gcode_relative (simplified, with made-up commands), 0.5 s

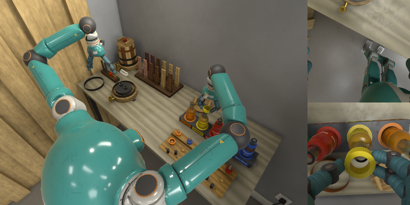R 575 -114 1015, 1 1 -100, 0 100 1, 33, tips 0 -25 145, 12 25 146, -12 24 146. L 306 399 1173, 0 0 -100, 42 -91 0, 126, tips 0 75 145, 12 -74 147, -12 -74 147. Base. Camera -46 -370 1726, 47 51 -72, 70 -72 -5

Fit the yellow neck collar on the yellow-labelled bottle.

T1 G91 G1 X-1.0 Y2.2 Z-5.0 A0.0 B0.0 C0.0 S18.1
